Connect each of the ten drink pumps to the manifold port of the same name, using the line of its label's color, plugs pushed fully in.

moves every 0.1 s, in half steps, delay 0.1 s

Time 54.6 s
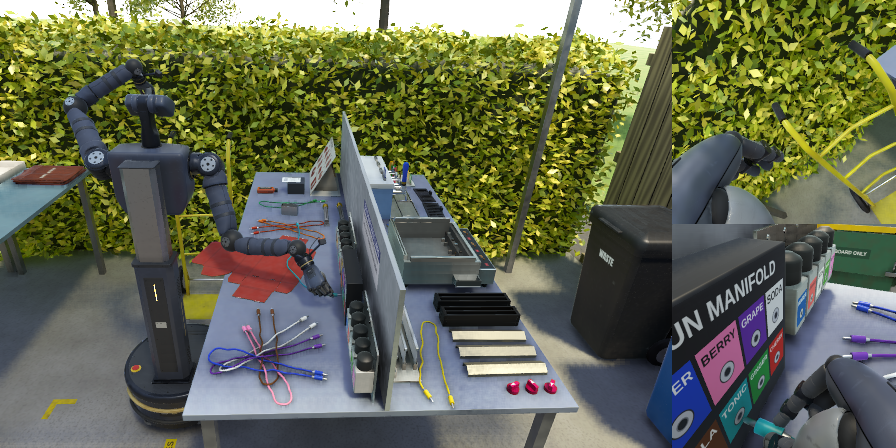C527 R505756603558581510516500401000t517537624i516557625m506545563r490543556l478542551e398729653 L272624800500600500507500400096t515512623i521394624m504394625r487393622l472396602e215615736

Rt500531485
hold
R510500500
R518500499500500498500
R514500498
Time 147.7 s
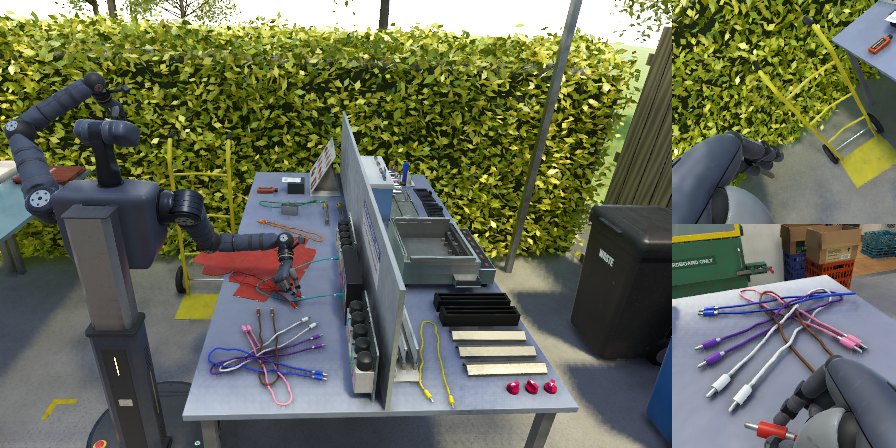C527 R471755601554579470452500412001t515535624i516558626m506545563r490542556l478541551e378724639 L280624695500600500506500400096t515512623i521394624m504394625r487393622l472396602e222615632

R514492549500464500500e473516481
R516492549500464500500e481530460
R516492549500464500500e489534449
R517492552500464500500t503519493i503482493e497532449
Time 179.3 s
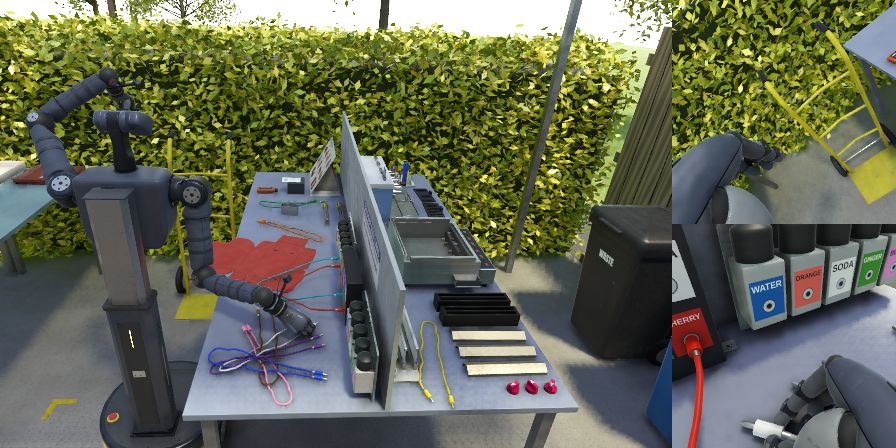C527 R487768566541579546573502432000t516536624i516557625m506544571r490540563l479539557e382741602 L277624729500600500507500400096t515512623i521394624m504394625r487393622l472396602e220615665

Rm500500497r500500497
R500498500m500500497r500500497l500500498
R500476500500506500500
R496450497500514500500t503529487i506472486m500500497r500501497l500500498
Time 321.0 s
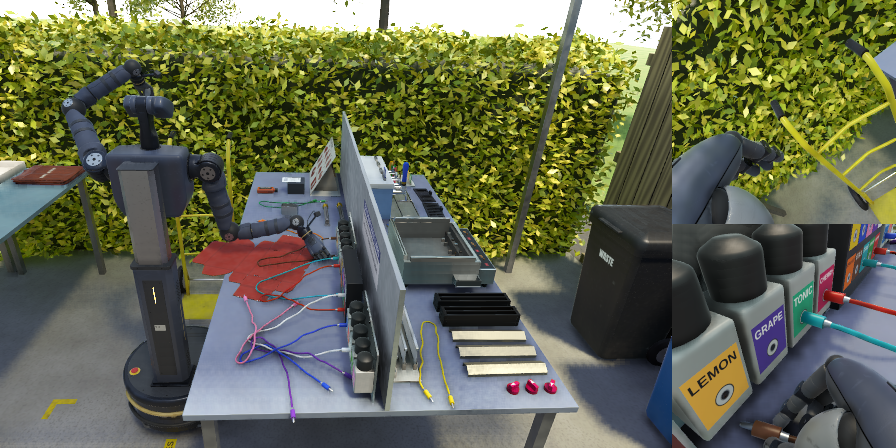C527 R501768694558578524534503406001t516534624i516557625m506544572r490540564l479539558e385742697 L273624795500600500507500400096t515512623i521394624m504394625r487393622l472396602e216615732

Ri507468483m500500497r500500497l501501497
Rm500500497
Rm500500497r500500497l500500498
R498502500
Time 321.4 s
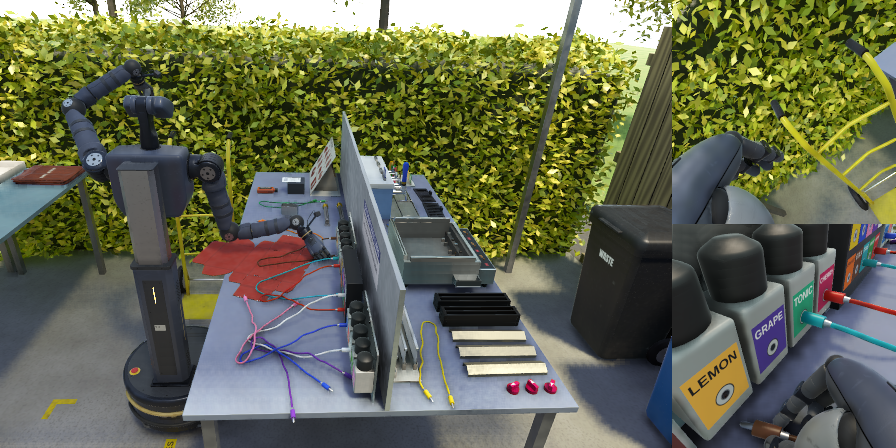C527 R501768694558578524534503406000t516535624i516557625m506544569r490540561l479540555e385742697 L273624795500600500507500400096t515512623i521394624m504394625r487393622l472396602e216615732

R482494501m500500497r500501497l500500498e485504493
R468480498500502502500
R470456489500510500500t503528487i506470484m500500497r500501498l500501498
R480440474500520500500t502521492i504477490m500500497r500501498
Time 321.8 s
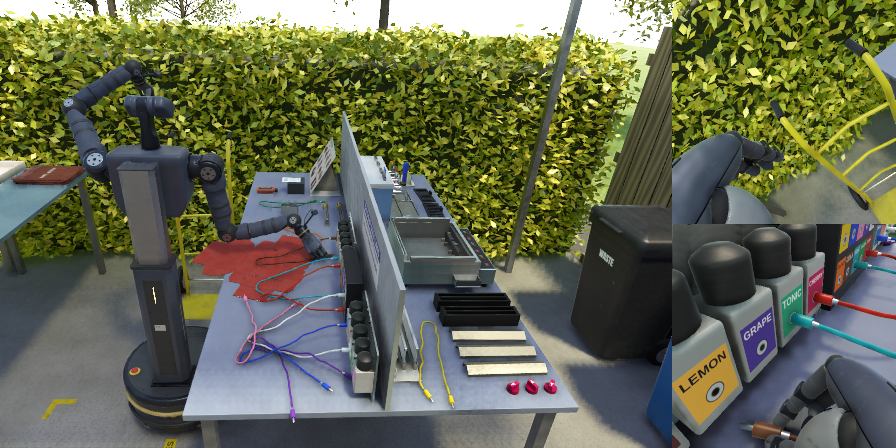C527 R497765693558579523533503406000t515536623i516557625m506544566r490541558l479540553e382743697 L273624795500600500507500400096t515512623i521394624m504394625r487393622l472396602e216616732

R494440454498528500500t501513496i503484494
R505446434498534500500t502517494i503481492m500501498r500501499l500501499
R507452422500534502500t503516494i502482492r499501499e546490506
R506458420500534502500t502515495i501484494e547490496
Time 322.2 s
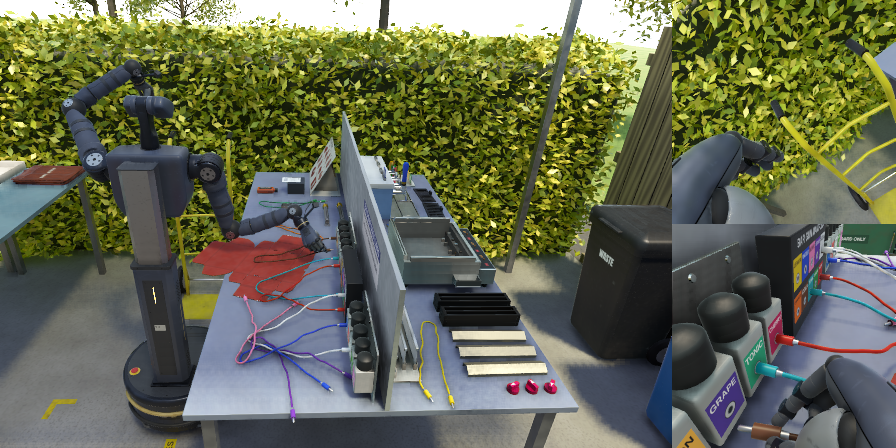C527 R496753683561578511514502401001t514535624i517557626m506544563r490542556l478541551e386742701 L273624795500600500507500400096t515512623i521394624m504394625r487393622l472396602e216615732

R507470416498530500500t503515495r499501499
R508482410498524500500i501485494
R508492406498516502500
R508502406500512502500e525498460
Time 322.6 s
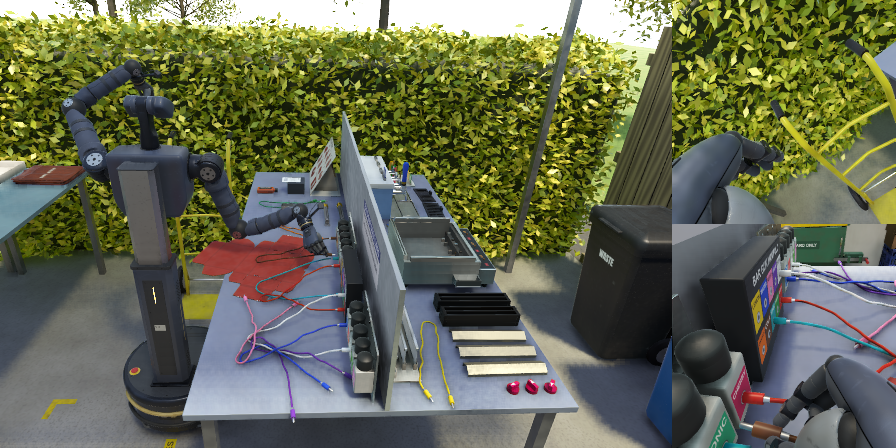C527 R498746661561579496490502400002t515534624i516557626m506545563r489543556l478542551e396740699 L273624795500600500507500400096t515512623i521394624m504394625r487393622l472396602e216615732

R506510406500504500500e515500450
R506514406498496500500e506502444
R506520406498492500500t502517494i503483493e498500439
R506524406500488500500e495498434
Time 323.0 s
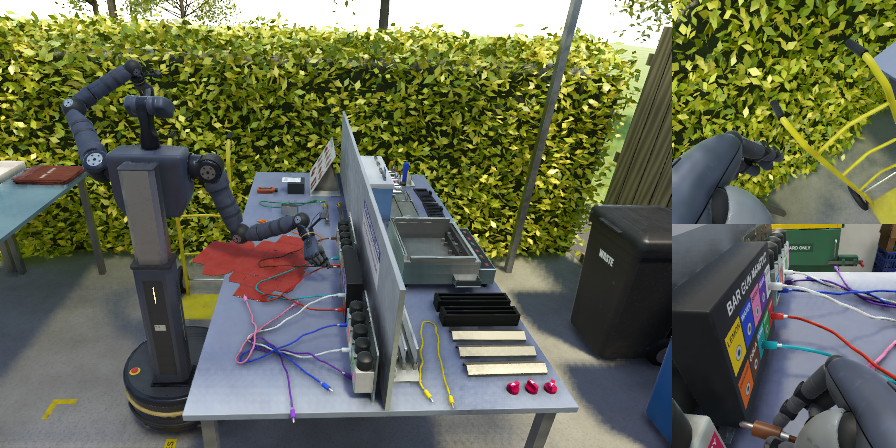C527 R500749640561579495489501401002t516534624i516557626m506545563r489543556l478542551e399740689 L273624795500600500507500400096t515512623i521394624m504394625r487393622l472396602e216616732

R506526408500486500500t502520492i504480491e494496432
R506524410498486500500t502524490i504477489
R504520421498488500500t503527488i505474487
R503516438498490500500t503530487i504471485
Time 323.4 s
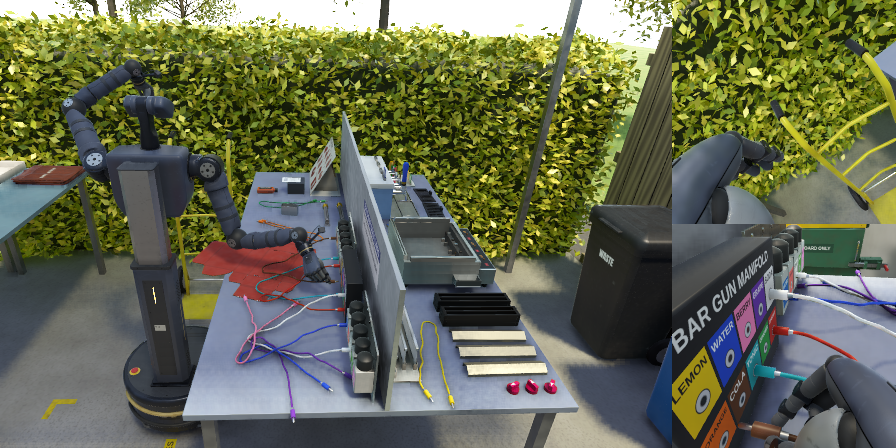C527 R501754620561579500500501400001t515535624i518557626m506545563r489543556l478542551e399739674 L273624795500600500507500400096t515512623i521394624m504394625r487393622l472396602e216615732

R502510466t505532484i505468482
Rt504529487i505471485
Rt503522491i503478490m500500499
R500500502t502514495i502485494r500501499
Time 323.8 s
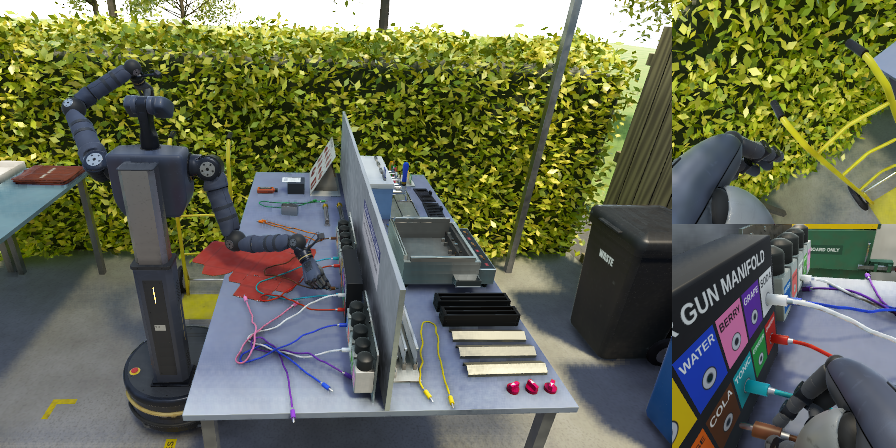C527 R502756614561579502503500400001t515535624i516557625m506545562r489543556l478542551e398737667 L273624795500600500507500400096t515512623i521394624m504394625r487393622l472396602e216615732

Rr500501500
Ri500485494
Rm500500501
hold
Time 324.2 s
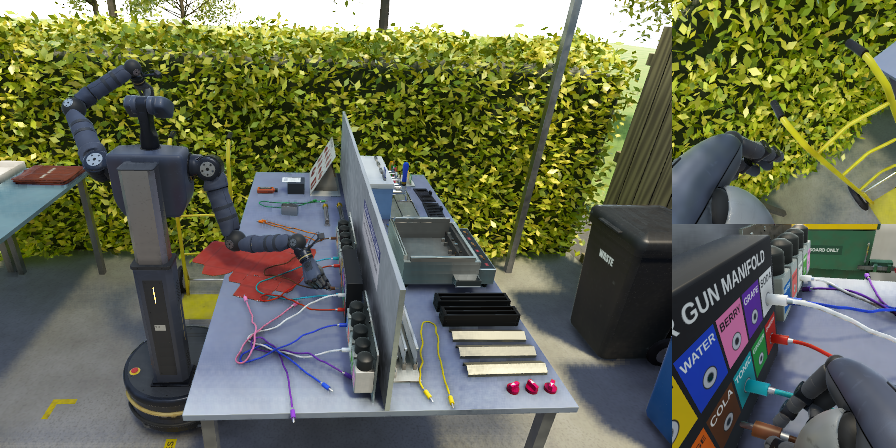C527 R502756614561579502503500400002t516534624i516557625m506545562r490543556l478542551e398737668 L273624795500600500507500400096t515512623i521394624m504394625r487393622l472396602e216615732

R504500501500498500500
R512500500500494500500
R514498500500492500500
R508498499
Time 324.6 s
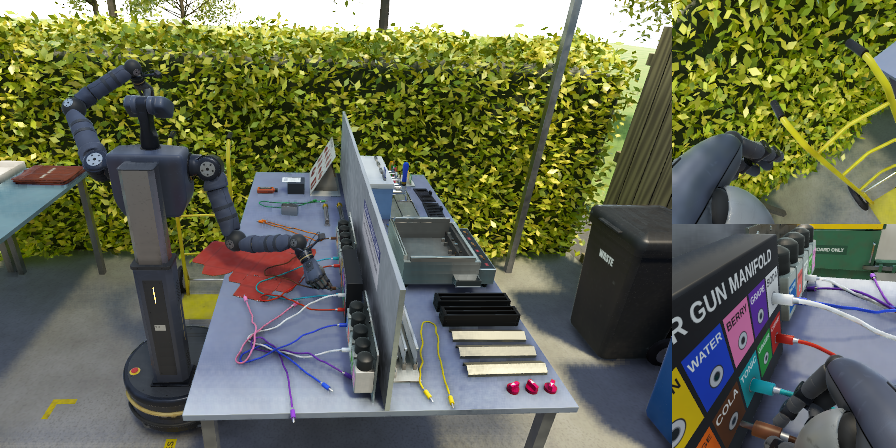C527 R503756614561579503505500400002t516534624i516557625m507545562r490543556l478542551e399737667 L273624795500600500507500400096t515512623i521394624m504394625r487393622l472396602e216615732

hold
hold
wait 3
R502500500
R506500501
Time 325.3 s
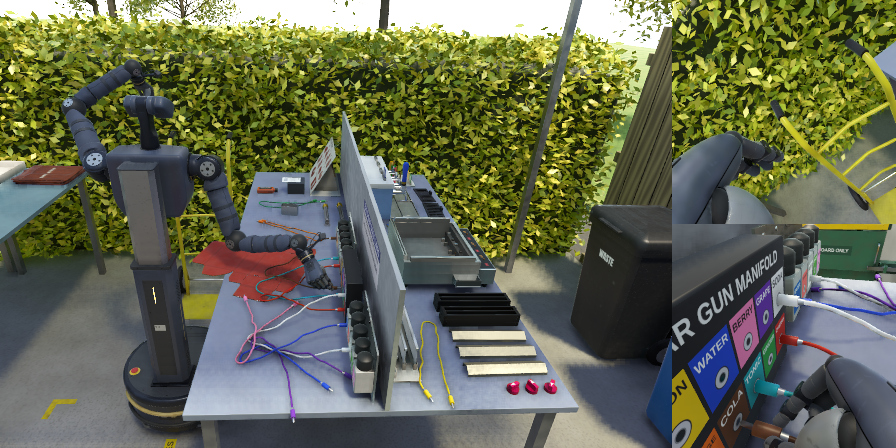C527 R504756614561579504507500400002t516534624i516557625m507545562r490543556l478542551e399737666 L273624795500600500507500400096t515512623i521394624m504394625r487393622l472396602e216615732

R508500501
R510500500
R516498501
R520498503
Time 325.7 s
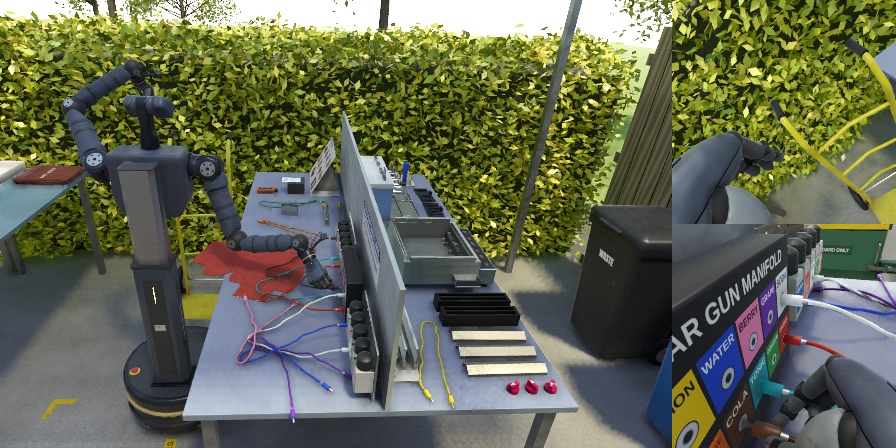C527 R506756614561579504507500400002t516534624i516557625m507545562r490543556l478542551e401736666 L273624795500600500507500400096t515512623i521394624m504394625r487393622l472396602e216615732

R515500505t502519493i503482492
Rt503522492i504478491
Rt504525490i505475489
R506500503500500500500t504528487i505472486
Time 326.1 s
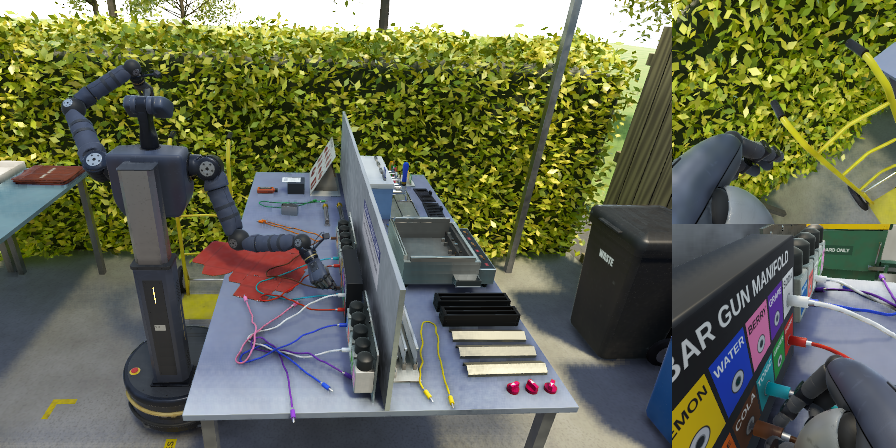C527 R508756614561579504507500400001t515535624i516557625m507545562r490543556l478542551e403735666 L273624795500600500507500400096t515512623i521394624m504394625r487393622l472396602e216615732

Rt505530485i507469483
Rt503525490i505475488
R501504504500506500500t501508498i501491497
R497506504500510500500t500499500i500501500
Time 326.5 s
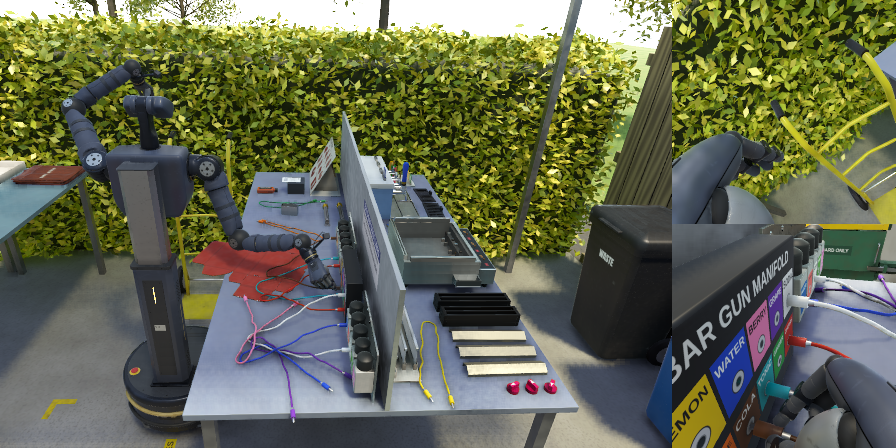C527 R508756614561579503505500400001t515536624i516557625m507545562r490543556l478542551e403735666 L273624795500600500507500400096t515512623i521394624m504394625r487393622l472396602e216615732

R498506502500508500500t500498500i500502500
Rt500498500i500502500
R498504500500500500500
hold
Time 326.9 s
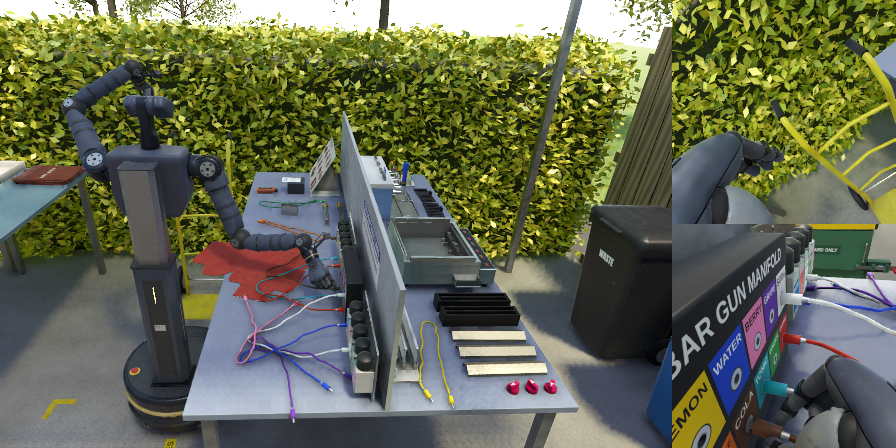C527 R507757615561579500501500400004t515533624i516560626m507545563r490543556l478542551e404736668 L273624795500600500507500400096t515512623i521394624m504394625r487393622l472396602e216615732

hold
hold
Rt499503501i500494500m500498512r500497510l501497509
Ri500497500
Rt499500500
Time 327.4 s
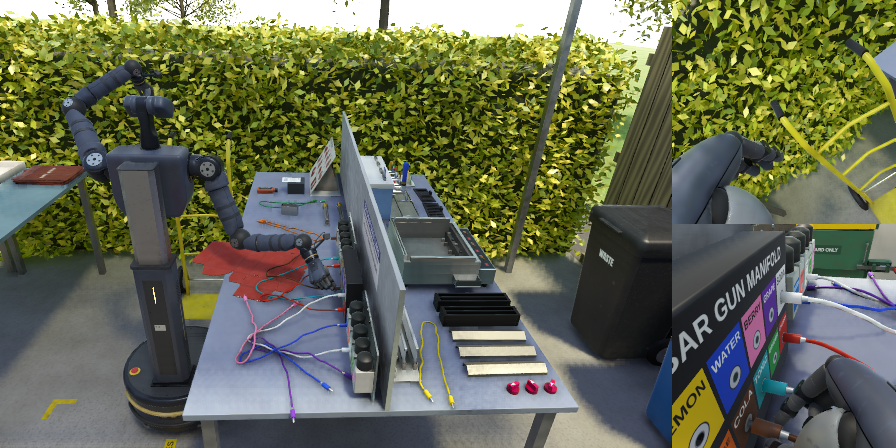C527 R507757615561579501501500400003t515533625i515560626m507543568r490541560l479539555e403736668 L273624795500600500507500400096t515512623i521394624m504394625r487393622l472396602e216615732

Rt501513495i502486494m500501501r500500502l500500501
Rt503525489i505474488m500500497r500500497l501501498
Rt504534483i507466481
Rt504533484m500500497l501501497
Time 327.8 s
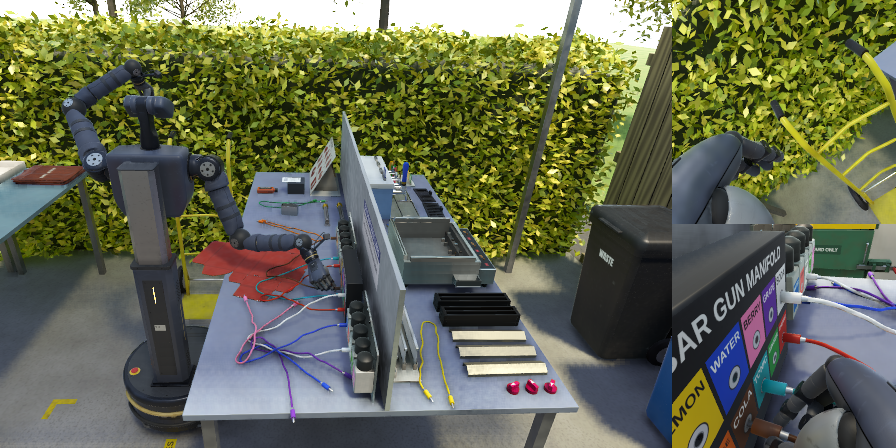C527 R507757615561579501501500400001t515535624i516558625m507544572r490541564l479539558e403736668 L273624795500600500507500400096t515512623i521394624m504394625r487393622l472396602e216615732

Rm500500497r500500497
Rm500500497l500500498
R504498503500494500500m500500497r500500497l500500498
R510496504500490500500
R517496509500500500500m500500497r500501497l500501498
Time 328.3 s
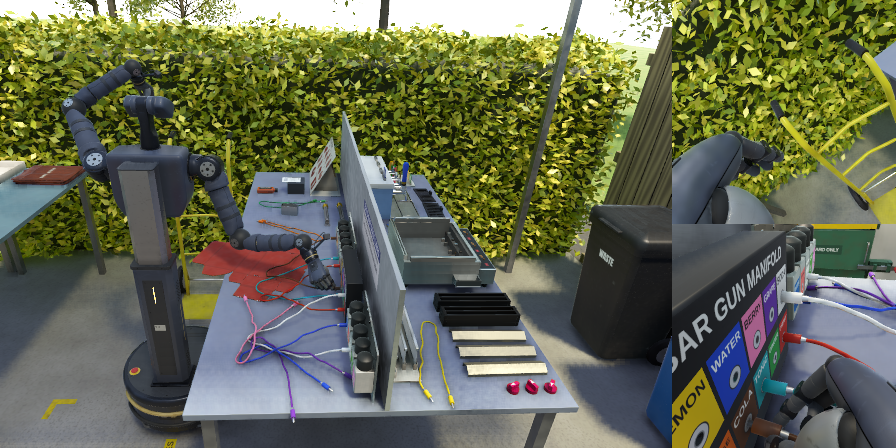C527 R507757615561580502503500400000t516536624i516558626m507544568r490540560l479540555e403736668 L273624795500600500507500400096t515512623i521394624m504394625r487393622l472396602e216615732

R524498514500512498500
R527500517500518498500m500500497r500501498l500501498
R533498520500518498500
R537500523 L508500501
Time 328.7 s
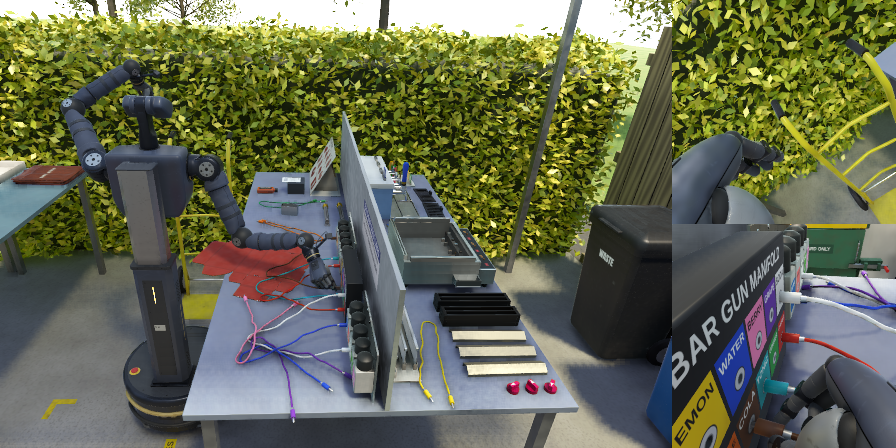C527 R508757615560580497495500400000t513537623i516559626m507544565r490541558l478541553e407735671 L272624795500600500507500400096t515512623i521394624m504394625r487393622l472396602e216615732

R537500523t507529486m500501498r500501499l500501499
R535500520
hold
L511500504
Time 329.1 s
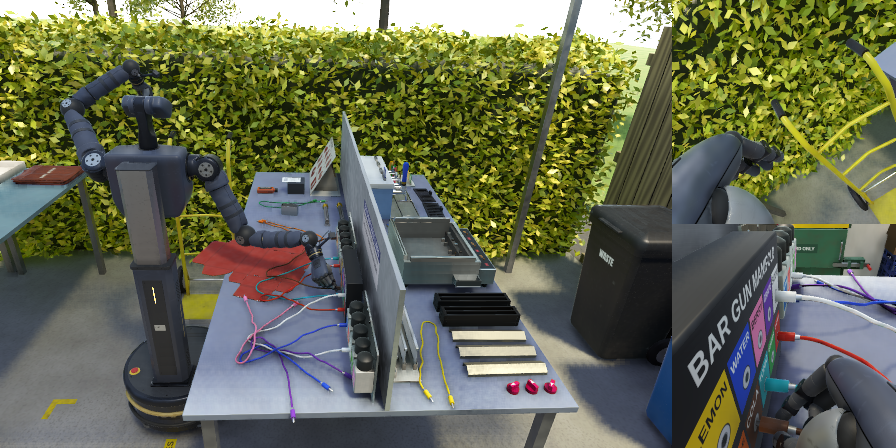C527 R509757616559580494489500401000t510541621i515563626m507545563r490542557l478542551e409734673 L271624795501600500506500400096t515512623i521394624m504394625r487393622l472396602e216615732

hold
hold
R530498513
R530498511
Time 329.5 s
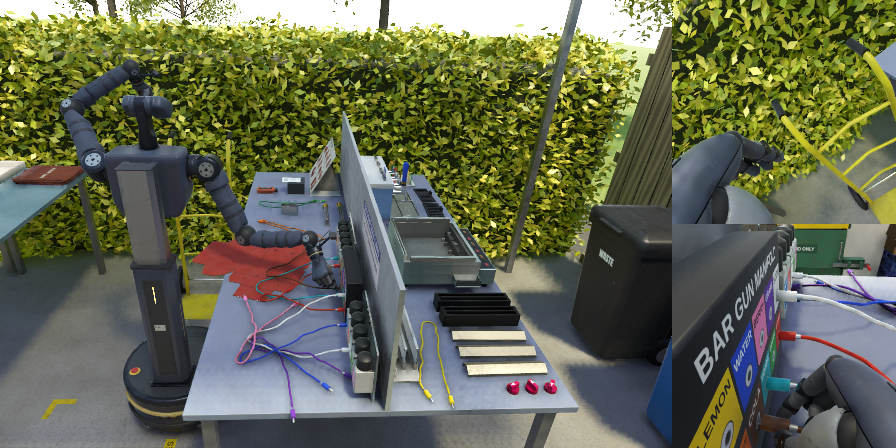C527 R509757617559580493489500401000t510543621i515565627m507545563r490542556l478542551e410734673 L271624795501600500507500400096t515512623i521394624m504394625r487393622l472396602e215616732

R531498509 L513500504
hold
hold
hold
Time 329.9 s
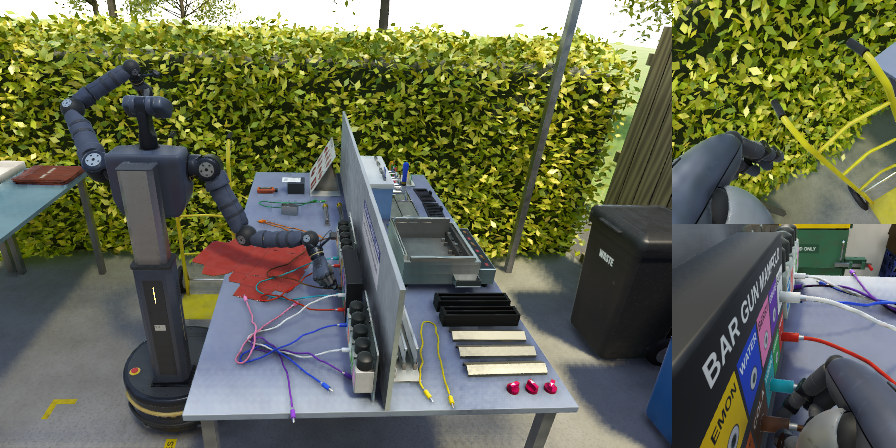C527 R510757617560580494489500401000t510544621i515565627m507545563r490542556l478542551e410733673 L272624795500600500507500400096t515512623i521394624m504394625r487393622l472396602e216615732

R508502501500484498500t508522489r500501499
R493504493500474498500
R495504495498480498500t507522489i508461482
Rt505523489i507463483
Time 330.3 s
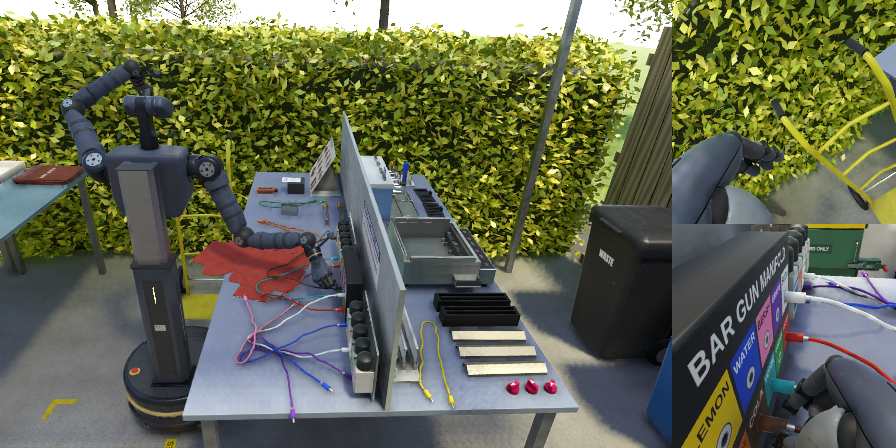C527 R510757616560580499499500400000t513542622i515564627m507545562r490543556l478542551e407735670 L272624795500600500507500400096t515512623i521394624m504394625r487393622l472396602e216615732

R506502503 L500500502
R511502504502502500500t504524488i507465484
Rt503524488
R511504506i507466484
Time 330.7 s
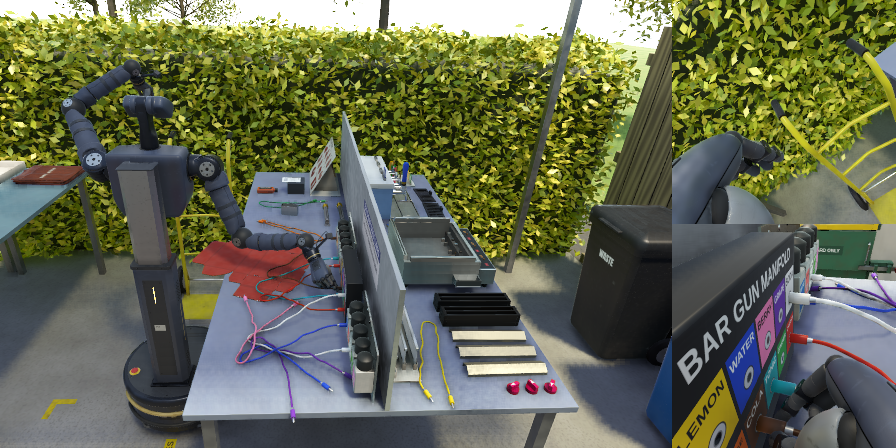C527 R510757616561580501501500400000t513540622i515562626m507545562r490543556l478542551e406735669 L272624795500600500507500400096t515512623i521394624m504394625r487393622l472396602e216615732

hold
R509504506t504524489 L502498498
Rt503518493i505474490
R504502499500496500500t501506498i502491498
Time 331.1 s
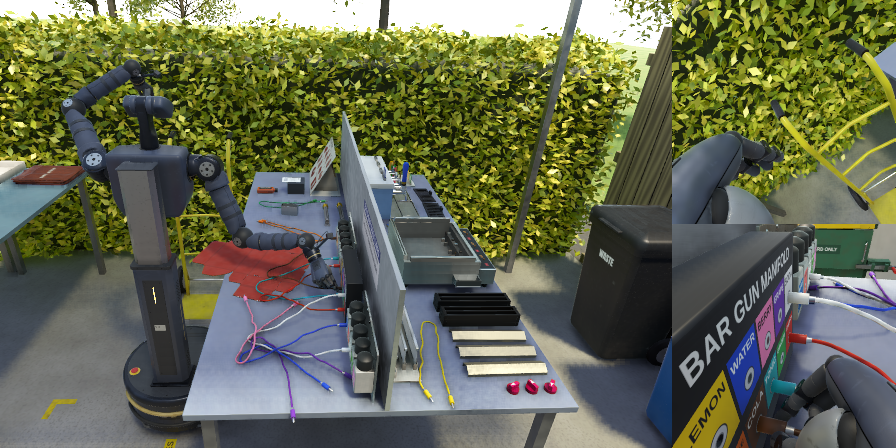C527 R510757616560580500500500400000t512540622i515562626m507545562r490543556l478542551e407735670 L272624795500600500507500400096t515512623i521394624m504394625r487393622l472396602e216615732

R499500492500494500500t500499500i500501500
R499500492t500498500i500502500
Rt500498500i500504500
Rt500497500i499504500
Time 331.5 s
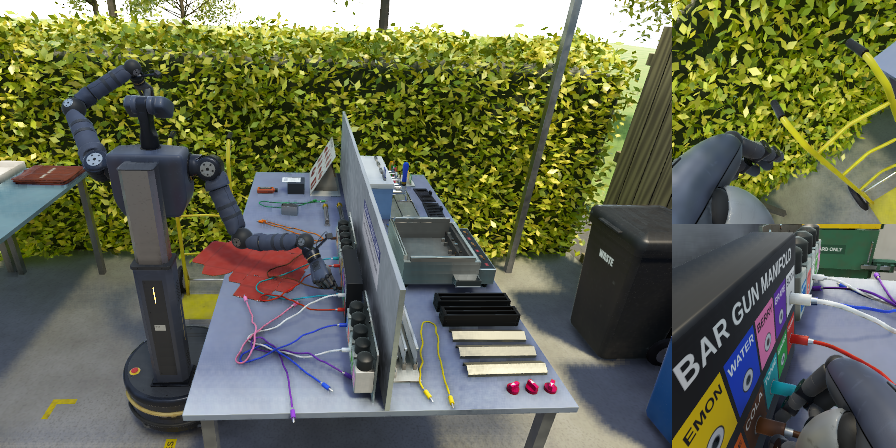C527 R510757615560580502503500400002t512537623i515564627m507545562r490543556l478542551e406735668 L273624795500600500507500400096t515512623i521394624m504394625r487393622l472396602e216615732

Rt502494500i500503499m500499505r500498504l501498502
Rt503493501i500500499m500499504r500499504l500499503
Rm500499508r500498507l501498506
Ri500498499m500500504
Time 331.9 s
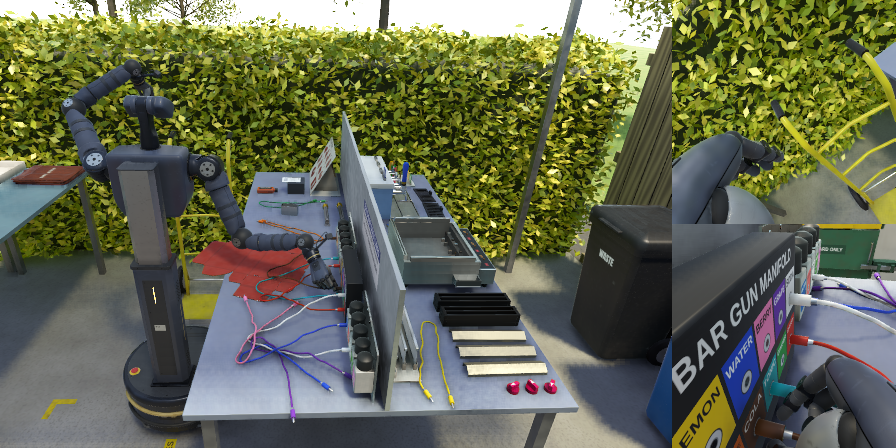C527 R510757615560580502503500400009t514531623i515567626m507544566r490542558l478540553e406735668 L273624795500600500507500400096t515512623i521394624m504394625r487393622l472396602e216615732

R500502500t500499501i500498500r500500504l500499502
Rm499500502r500500502l500500502
R500500500r500500502
Rm500500502
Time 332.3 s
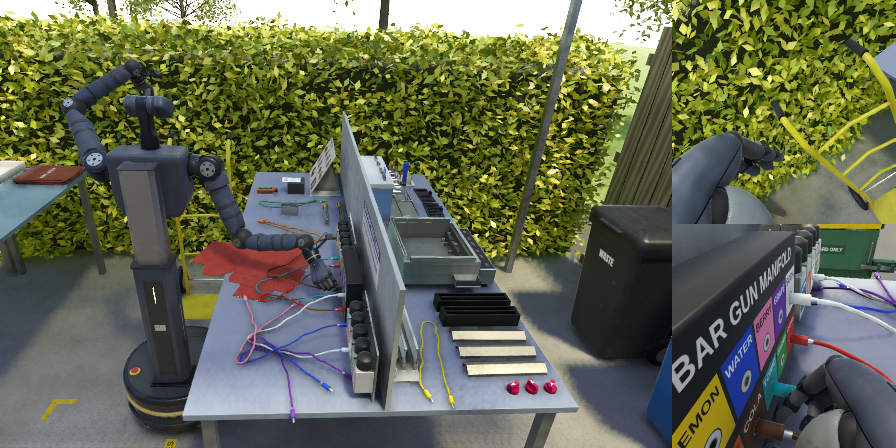C527 R510757614560580502503500400011t515528624i515565626m506543570r490541564l478539557e406735668 L273624795500600500507500400096t515512623i521394624m504394625r487393622l472396602e216615732

Rm500500502r500500502l501500502
R496490499500504498500m500500502r500499501
R488470500500510498500m500500502
R481452503500516500500e505500507
R477438502500520502500
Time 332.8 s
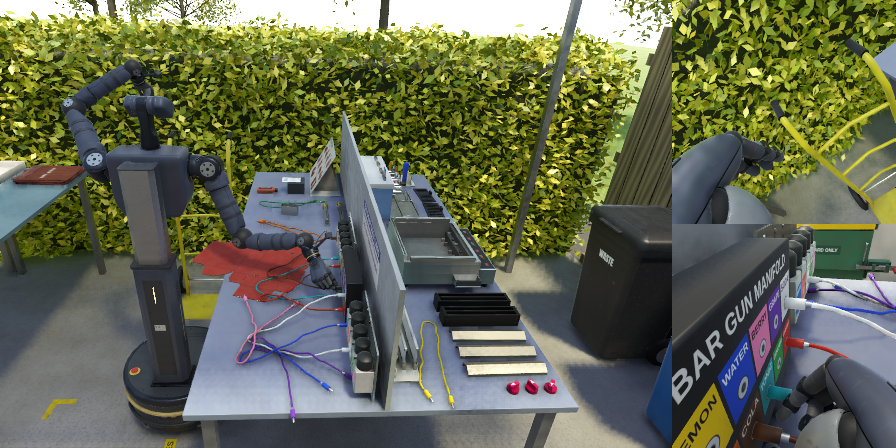C527 R508754614561579500499500400010t515528624i515565626m506543573r490540566l479539560e406735669 L273624795500600500507500400096t515512623i521394624m504394625r487393622l472396602e216615732

R473432501500522500500
R473430501500524500500
R476436500500522500500
R480448501500518500500
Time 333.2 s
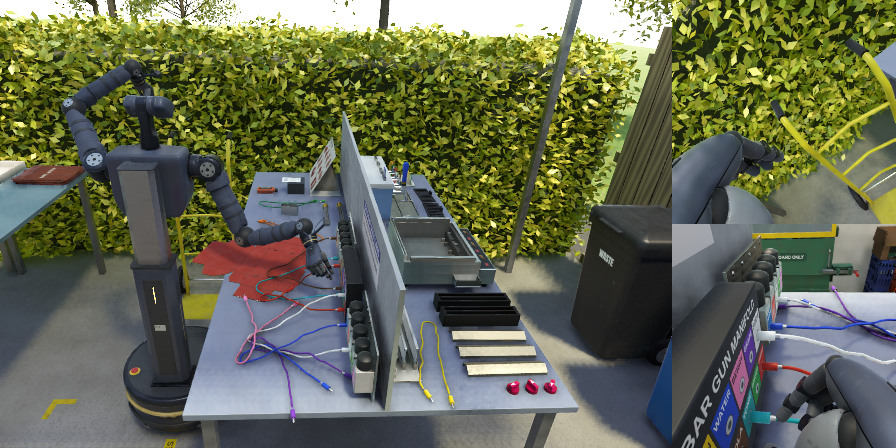C527 R503740614560579489483500402010t515528624i515565626m507543574r490540566l479539560e409734672 L273624795500600500507500400096t515512623i521394624m504394625r487393622l472396602e216615732

R486466500500512502500
R496484499500506502500
R500496500500502500500
hold
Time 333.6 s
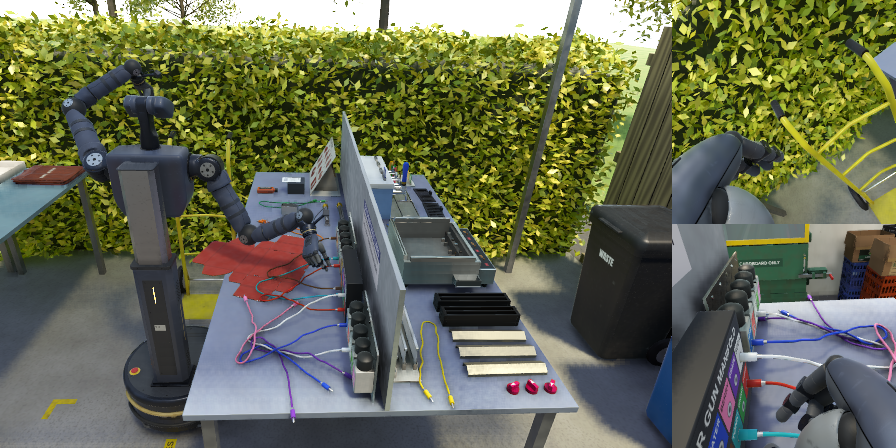C527 R500731614558580484473500404010t515528624i515565626m507543574r490540566l479539560e412733674 L273624795500600500507500400096t515512623i521394624m504394625r487393622l472396602e216615732

hold
B498500500
B490500500
B480500500
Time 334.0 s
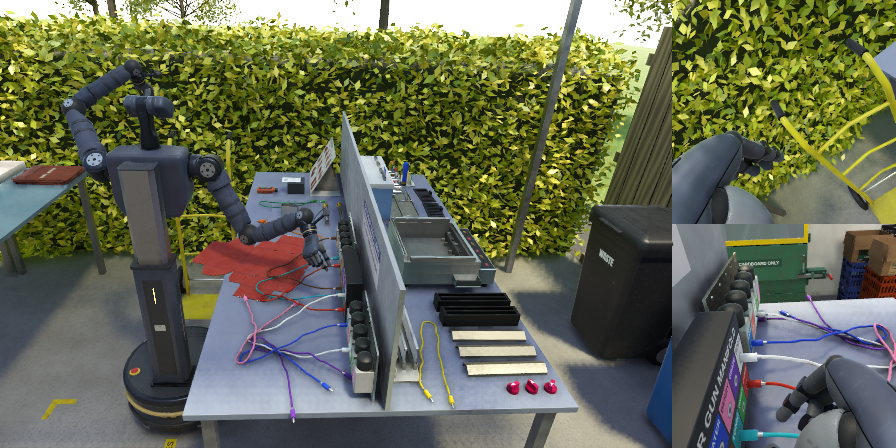C527 R500731614559579483473500404010t515528624i515565626m507543574r490540566l479539560e412733674 L273624795500600500507500400096t515512623i521394624m504394625r487393622l472396602e216615731

B470500500
B460500499
B452500499
L501498494 B445500499
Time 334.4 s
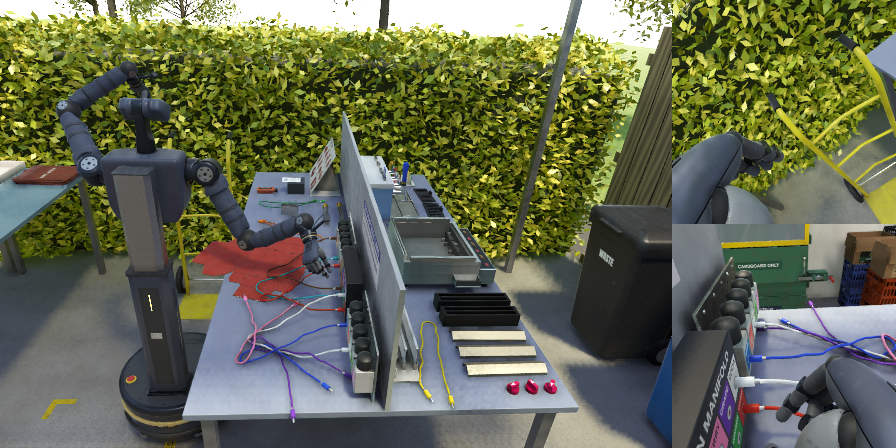C527 R501731599559579483473500404010t515528624i515565626m507543574r490540566l479539560e413733661 L274624780500600500507500400096t515512623i521394624m504394625r487393622l472396602e217615719

B440500500
B436500500
B435500500
B435500500
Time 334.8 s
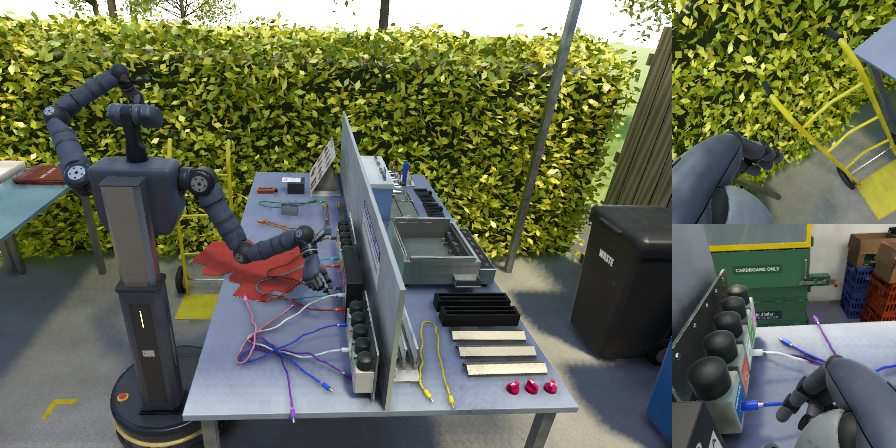C527 R502732571559579484473500404010t515528624i515565626m507543574r490540566l479539560e415733635 L276624753500600500507500400096t515512623i521394624m504394625r487393622l472396602e218615693

B436500500
B439500500
B444500499
B451500499
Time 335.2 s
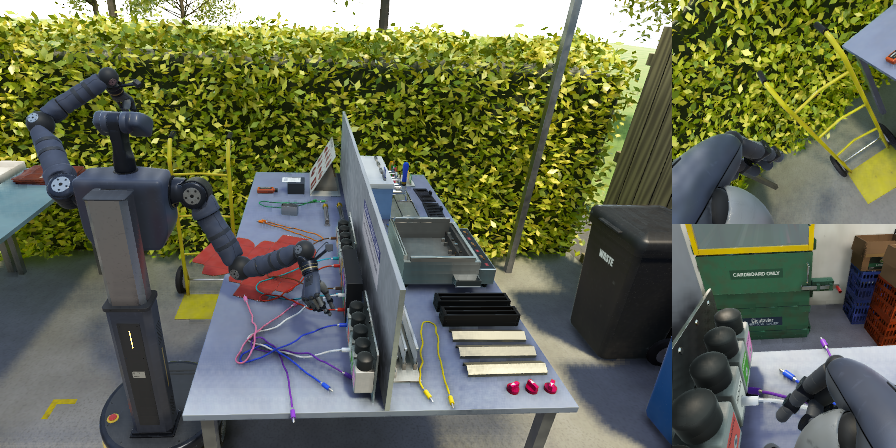C527 R504732543559579484473500404010t515528624i515565626m507543574r490540566l479539560e417733606 L278624724500600500507500400096t515512623i521394624m504394625r487393622l472396602e220615664

B459500500
B468500500
B477500500
B487500500
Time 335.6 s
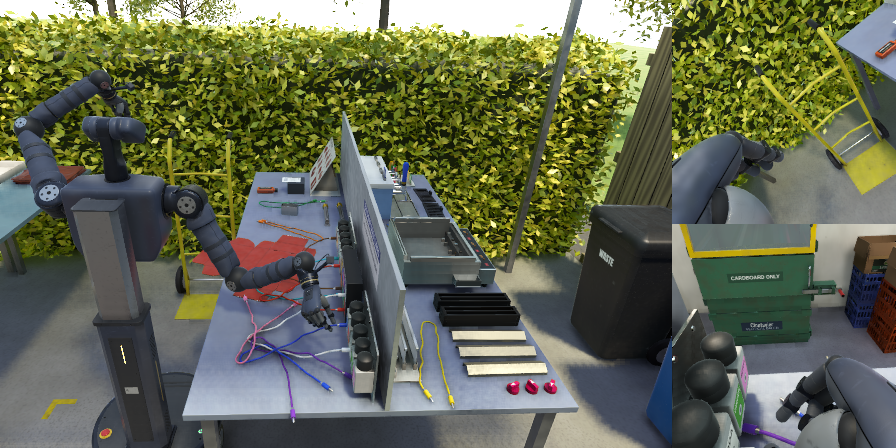C527 R505732526559579484473500404010t515528624i515565626m507543574r490540566l479539560e418733587 L279623707500600500506500400096t515512623i521394624m504394625r487393622l472396602e222615646

hold
hold
hold
hold
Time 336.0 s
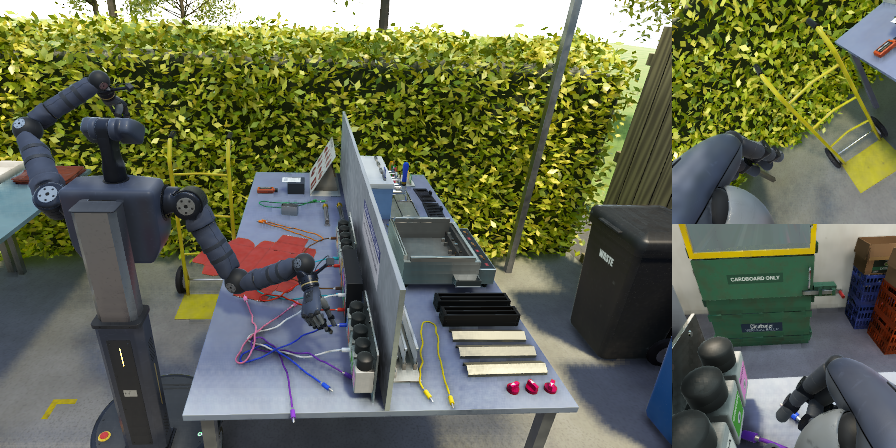C527 R505732524559579484473500404010t515528624i515565626m507543574r490540566l479539560e418733584 L279624706500600500506500400096t515512623i521394624m504394625r487393622l472396602e222615642

hold
hold
hold
hold
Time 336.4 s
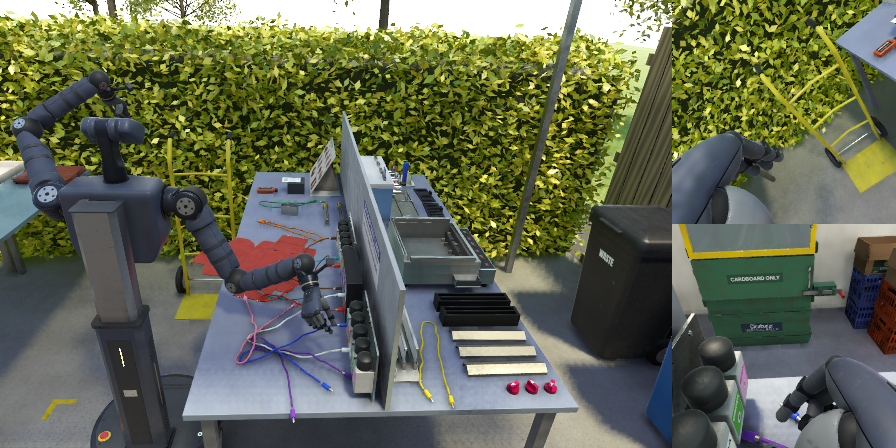C527 R505732524559579484473500404010t515528624i515565626m507543574r490540566l479539560e418733584 L279624705500600500506500400096t515512623i521394624m504394625r487393622l472396602e222616642

R496522487500510500500
R491546468500520500500
R489564456500526500500
R489576449500532500500
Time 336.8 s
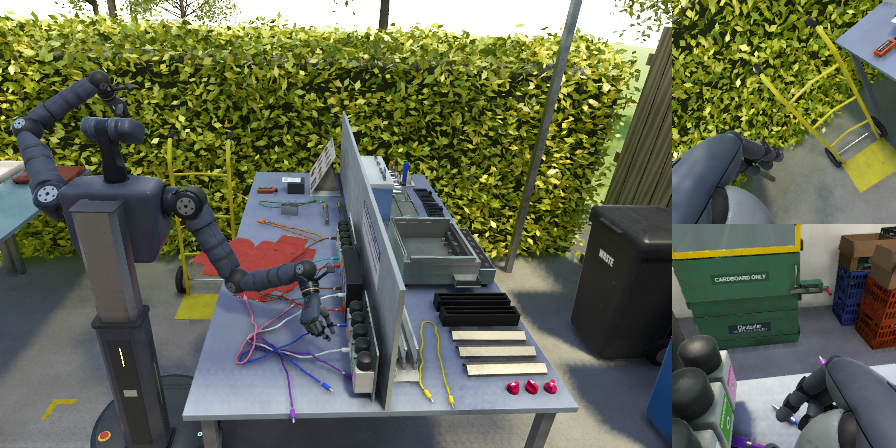C527 R504738519557579478463500407010t515528624i515565626m507543574r490540566l479539560e418733584 L279624706500600500506500400096t515512623i521394624m504394625r487393622l472396602e222616642

R489580447498534498500
R489576447498534498500
R490566454500530500500
R490552464500522500500
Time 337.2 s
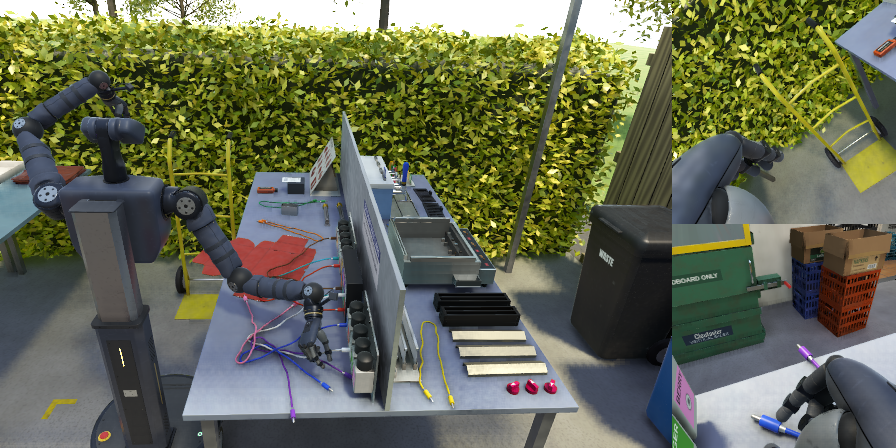C527 R502756507550579464441500419010t515528624i515565626m507543574r490540566l479539560e421731583 L279624706500600500506500400096t515512623i521394624m504394625r487393622l472396602e222616642

R493528481500512500500
hold
hold
hold
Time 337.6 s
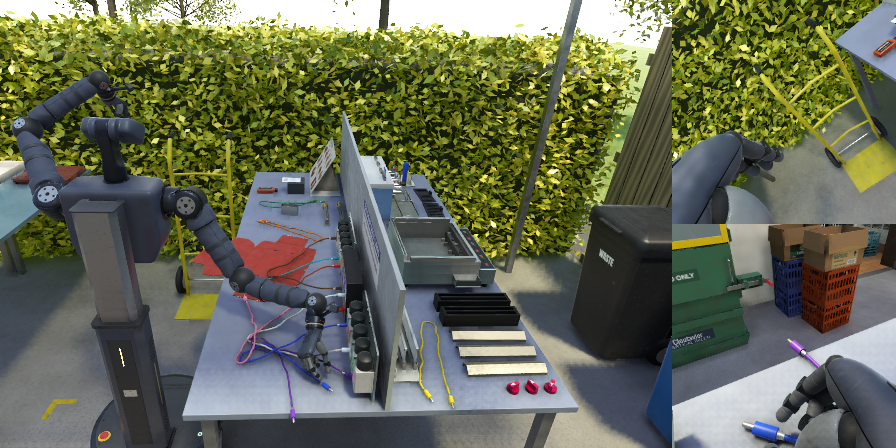C527 R500761503547579460435500424010t515528624i515565626m507543574r490540566l479539560e423729580 L279624706500600500506500400096t515512623i521394624m504394625r487393622l472396602e222616642

hold
hold
R502498500
hold
hold
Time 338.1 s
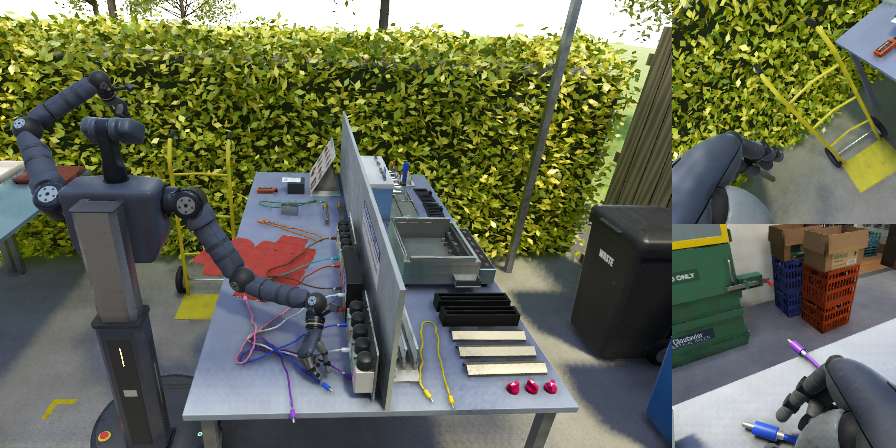C527 R501761504547579460435500424010t515528624i515565626m507543574r490540566l479539560e424729580 L279624706500600500506500400096t515512623i521394624m504394625r487393622l472396602e222616642

hold
R500510486500500498500
R501520474503502496500
R500524478
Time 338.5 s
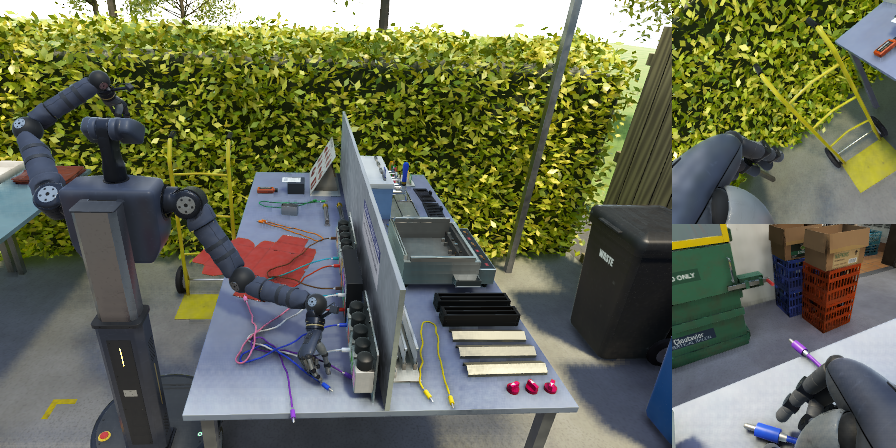C527 R501762502547579460435501424010t515528624i515565626m507543574r490540566l479539560e424728580 L279624706500600500506500400096t515512623i521394624m504394625r487393622l472396602e222615642

R499524492
R498524500
R500520502
R500512500
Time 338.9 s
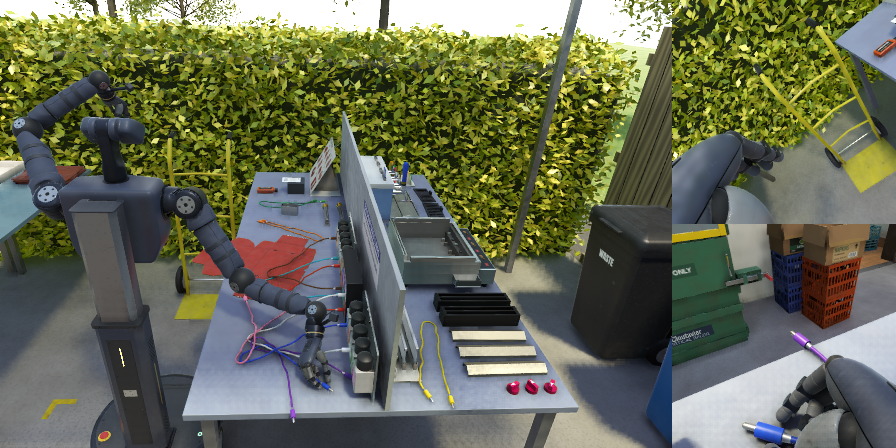C527 R501767500548579461434502425010t515528624i515565626m507543574r490540566l479539560e424727577 L279624706500600500506500400096t515512623i521394624m504394625r487393622l472396602e222616642

hold
hold
hold
Rt500504500i500495500
Rt500505500i500494500
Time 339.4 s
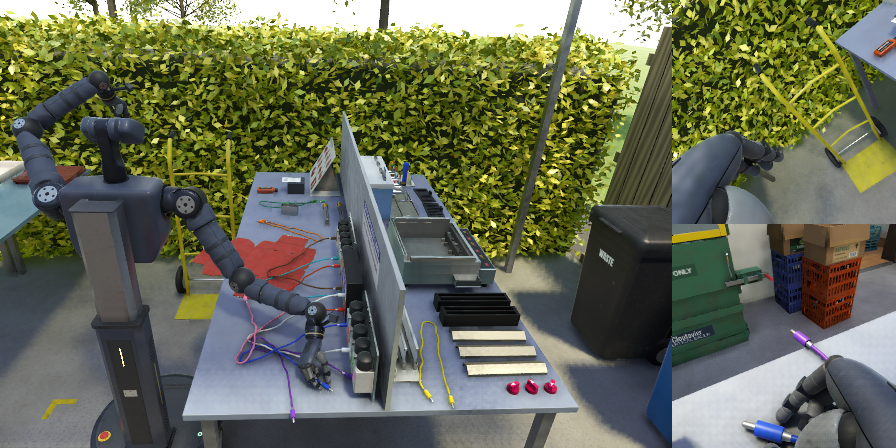C527 R501768500548578460434502425010t515528624i515564626m507543574r490540566l479539560e424727577 L279624706500600500506500400096t515512623i521394624m504394625r487393622l472396602e222615642

Rt500505500
Rt500505500i501493500
Rt500503500i501493500
Rt501512496i502487495m500500499r500500499l500500499
